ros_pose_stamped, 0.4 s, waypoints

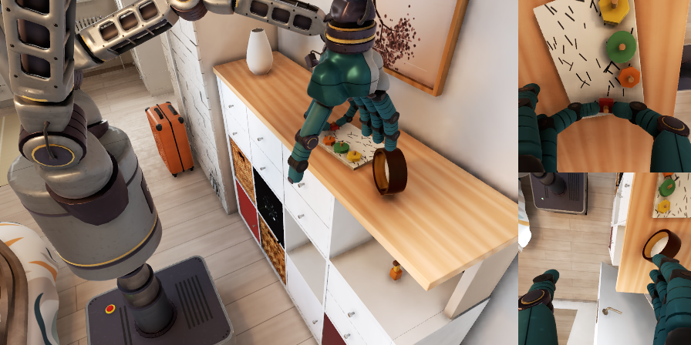R 597 -526 1378, 1 0 -100, 100 9 1, 202, tips 0 -119 232, 37 116 235, 0 116 235, -37 116 235. L 853 -156 1158, 6 -1 -100, -99 14 -6, 23, tips 0 30 208, 37 -145 222, 0 -22 211, -37 -144 221. Camera 205 -1015 1834, 29 72 -64, 90 -43 -7
right_pose: {position: {x: 0.5972, y: -0.5256, z: 1.3780}, orientation: {x: 0.674, y: 0.739, z: 0.002, w: 0.002}}
right_gripper: {position: 0.2017}
right_thumb: {thumb_x: 0.0000, thumb_y: -0.1190, thumb_z: 0.2321}
right_index: {index_x: 0.0368, index_y: 0.1164, index_z: 0.2347}
right_middle: {middle_x: 0.0000, middle_y: 0.1164, middle_z: 0.2347}
right_ring: {ring_x: -0.0368, ring_y: 0.1164, ring_z: 0.2347}
left_pose: {position: {x: 0.8533, y: -0.1561, z: 1.1582}, orientation: {x: -0.654, y: 0.756, z: -0.025, w: 0.019}}
left_gripper: {position: 0.0233}
left_thumb: {thumb_x: 0.0000, thumb_y: 0.0297, thumb_z: 0.2075}
left_index: {index_x: 0.0368, index_y: -0.1446, index_z: 0.2217}
left_middle: {middle_x: 0.0000, middle_y: -0.0218, middle_z: 0.2107}
left_ring: {ring_x: -0.0368, ring_y: -0.1442, ring_z: 0.2213}

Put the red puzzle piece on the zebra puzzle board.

right_pose: {position: {x: 0.5971, y: -0.5256, z: 1.3779}, orientation: {x: 0.674, y: 0.739, z: 0.002, w: 0.002}}
right_index: {index_x: 0.0368, index_y: 0.1163, index_z: 0.2347}
right_ring: {ring_x: -0.0368, ring_y: 0.1163, ring_z: 0.2347}
left_pose: {position: {x: 0.8537, y: -0.1556, z: 1.1447}, orientation: {x: -0.654, y: 0.756, z: -0.026, w: 0.019}}
left_gripper: {position: 0.0083}
left_thumb: {thumb_x: 0.0000, thumb_y: 0.0285, thumb_z: 0.2073}
left_index: {index_x: 0.0369, index_y: -0.1436, index_z: 0.2214}
left_middle: {middle_x: 0.0000, middle_y: -0.0188, middle_z: 0.2095}
left_ring: {ring_x: -0.0369, ring_y: -0.1443, ring_z: 0.2212}
